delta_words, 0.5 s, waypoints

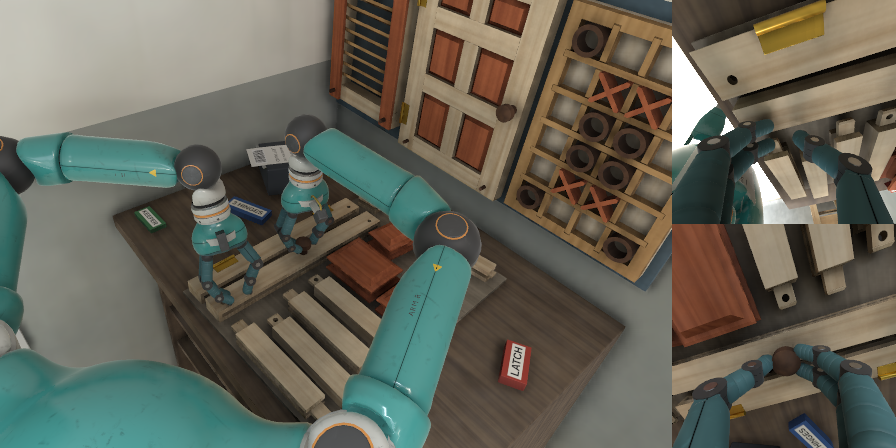R -22 673 737, 1 100 0, -89 0 -46, 20, tips 0 -19 144, 12 18 146, -12 19 146. L -136 683 610, 23 94 -24, 91 -12 41, 19, tips 0 18 146, 12 -19 147, -12 -17 147. Base. Camera 742, 4 65 76, 100 -6 0

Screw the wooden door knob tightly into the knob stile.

R left 2 down 1 near 3 cw 66 close 14t500530484i500476489m500475489 L down 1 tipaway 0 close 1t500500500i500500500m500500500 B500500500
